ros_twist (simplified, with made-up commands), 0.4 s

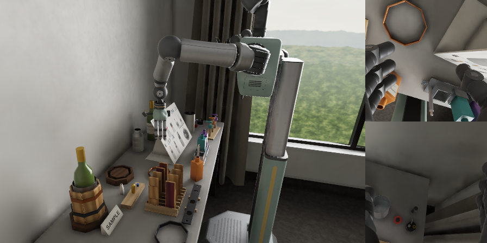R 380 -525 1372, 86 -9 -50, 14 -90 41, 126, tips 0 -75 145, 23 74 147, 0 74 147, -23 74 147. L 510 151 1006, -1 0 -100, 33 -94 0, 75, tips 0 47 145, 23 -45 147, 0 -46 146, -23 -46 147. Base. Camera 121 1274 1533, 22 -91 -36, -97 -24 3

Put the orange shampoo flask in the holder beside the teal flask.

right_twist: {linear: {x: 0.001, y: 0.000, z: 0.000}, angular: {x: 0.00, y: 0.01, z: 0.00}}
right_gripper: {position: 0.126}
right_thumb: {thumb_x: 0.000, thumb_y: 0.000, thumb_z: 0.000}
right_index: {index_x: 0.000, index_y: 0.000, index_z: 0.000}
right_middle: {middle_x: 0.000, middle_y: 0.000, middle_z: 0.000}
right_ring: {ring_x: 0.000, ring_y: 0.000, ring_z: 0.000}
left_twist: {linear: {x: 0.001, y: 0.000, z: 0.000}, angular: {x: 0.00, y: 0.01, z: 0.00}}
left_gripper: {position: 0.076}
left_thumb: {thumb_x: 0.000, thumb_y: 0.000, thumb_z: 0.000}
left_index: {index_x: 0.000, index_y: 0.000, index_z: 0.000}
left_middle: {middle_x: 0.000, middle_y: 0.000, middle_z: 0.000}
left_ring: {ring_x: 0.000, ring_y: 0.000, ring_z: 0.000}
cmd_vel: {linear: {x: -0.142, y: 0.012}, angular: {z: 0.000}}
